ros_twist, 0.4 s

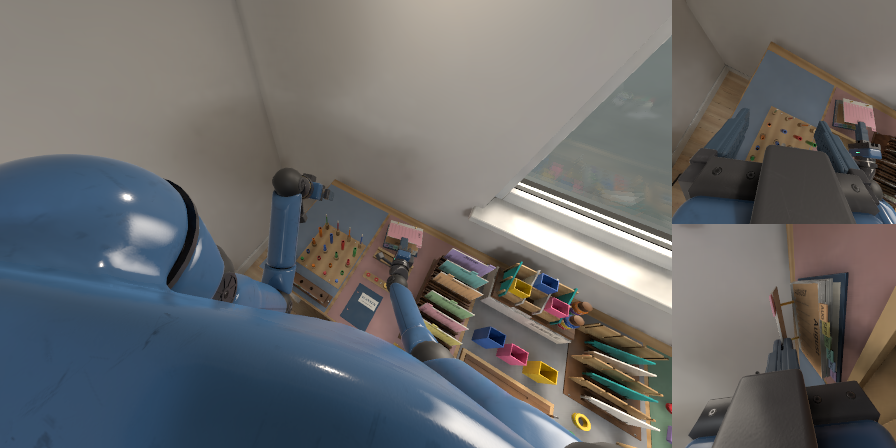R 609 -49 835, 97 10 -24, -24 -2 -97, 2. L 510 300 1084, 57 0 -82, 13 -99 9, 94. Base. Camera 91 29 1695, 47 22 -86, 43 -90 0

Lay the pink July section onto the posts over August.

right_twist: {linear: {x: 0.000, y: 0.001, z: -0.051}, angular: {x: 0.00, y: 0.00, z: 0.00}}
right_gripper: {position: 0.024}
left_twist: {linear: {x: 0.000, y: 0.000, z: 0.000}, angular: {x: 0.00, y: 0.00, z: 0.00}}
left_gripper: {position: 0.094}
cmd_vel: {linear: {x: 0.000, y: 0.000}, angular: {z: 0.000}}
